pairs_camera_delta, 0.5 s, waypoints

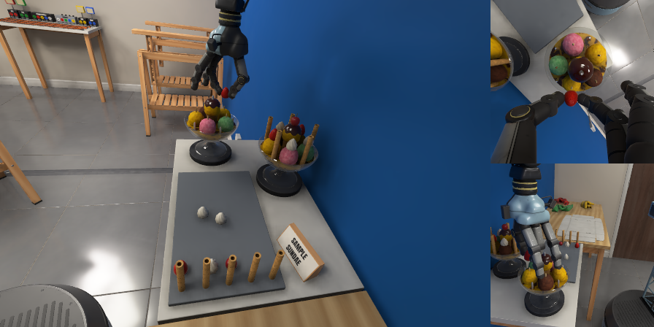R -64 -235 707, -12 80 59, -89 -35 29, 21, tips 0 -26 176, 30 95 176, 0 19 178, -30 95 176. Camera 462, 12 -80 -59

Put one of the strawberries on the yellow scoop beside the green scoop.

position x=-4 y=+17 z=+14 grip=-15 thumb thumb_x=+0 thumb_y=+9 thumb_z=-3 index index_x=+0 index_y=+1 index_z=+0 middle middle_x=+0 middle_y=-14 middle_z=-5 ring ring_x=+0 ring_y=+0 ring_z=+0
